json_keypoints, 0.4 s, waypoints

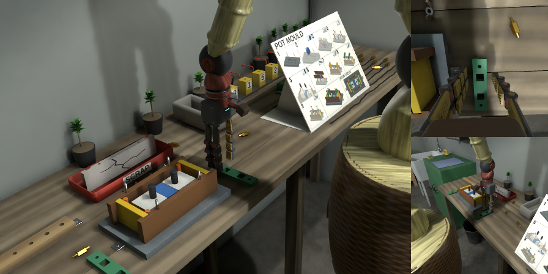R 492 -82 48, -1 0 -100, -36 -93 0, 50. Camera 144 901 693, 32 -81 -49, -94 -33 -7
{"arm": {"points": [493.2, -82.0, 168.3, 505.0, -49.0, 48.3, 479.7, -114.1, 48.3]}}

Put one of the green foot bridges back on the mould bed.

{"arm": {"points": [491.3, -82.5, 142.5, 503.4, -51.2, 22.7, 479.4, -113.1, 22.4]}}
